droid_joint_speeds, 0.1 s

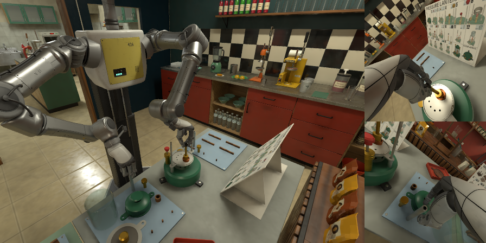R joints 59 62 -126 129 -12 -69 128, 423 -243 121, 1 0 -100, 100 0 1, 15, tips 15 28 134, 17 73 135, 7 47 80, -11 43 71. L joints 100 9 -119 76 -85 81 -23, 543 0 209, 0 0 -100, -27 -96 0, 4, tips 17 -40 134, 26 -64 136, 6 -57 133, -11 -47 60. Torso joints 888. Base. Camera 980 -506 700, -59 65 -48, 74 67 0

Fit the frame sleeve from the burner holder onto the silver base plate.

[0.00, 0.01, 0.00, 0.00, -0.01, 0.00, 0.00, 0.85, 0.000, 0.000, 0.000, 0.000, 0.000, 0.000, 0.000, 0.000, 0.000, 0.000, 0.000, 0.000, 0.01, -0.02, -0.01, 0.02, -0.02, 0.01, -0.02, 1.00, 0.000, -0.009, 0.000, 0.000, 0.000, 0.000, 0.000, 0.000, 0.000, 0.000, 0.000, 0.000, 0.000, 0.000, 0.000, 0.00]
